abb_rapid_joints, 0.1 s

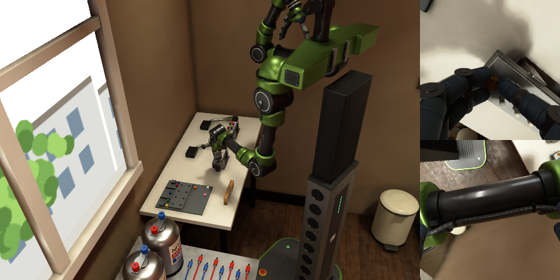R joints -5 79 126 -4 115 2, 275 -198 1626, 0 0 -100, 100 0 0, 126, tips 0 -75 146, 12 74 147, -12 74 147. L joints -10 2 94 13 -60 159, 523 124 954, -4 1 -100, 88 -47 -4, 6, tips 0 16 145, 12 -7 147, -12 -7 147. Torso joints 815. Base. Camera -663 1273 2261, 60 -56 -58, -71 -70 -5
T_ROB_R: MoveAbsJ [-5.2,79.2,126.1,-3.7,114.7,2.4], vmax, fine, tool0;
T_ROB_R: g_MoveTo 126.1;
T_ROB_R: Set_thumb [0.0,-74.8,145.6];
T_ROB_R: Set_index [11.5,73.6,146.7];
T_ROB_R: Set_middle [-11.5,73.6,146.7];
T_ROB_L: MoveAbsJ [-9.7,1.6,94.3,13.0,-60.1,159.1], vmax, fine, tool0;
T_ROB_L: g_MoveTo 5.7;
T_ROB_L: Set_thumb [0.0,16.0,145.1];
T_ROB_L: Set_index [11.5,-6.9,146.7];
T_ROB_L: Set_middle [-11.5,-6.6,147.2];
Set_torso [815.3];
Set_base [0.0,0.0,0.0];

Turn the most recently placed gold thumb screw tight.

T_ROB_R: MoveAbsJ [-5.2,79.1,126.0,-3.7,114.9,2.4], vmax, fine, tool0;
T_ROB_L: MoveAbsJ [-11.0,1.1,94.7,7.5,-58.0,167.6], vmax, fine, tool0;
T_ROB_L: g_MoveTo 0.0;
T_ROB_L: Set_thumb [0.0,10.0,142.1];
T_ROB_L: Set_index [11.5,2.1,142.7];
T_ROB_L: Set_middle [-11.5,-0.6,143.2];
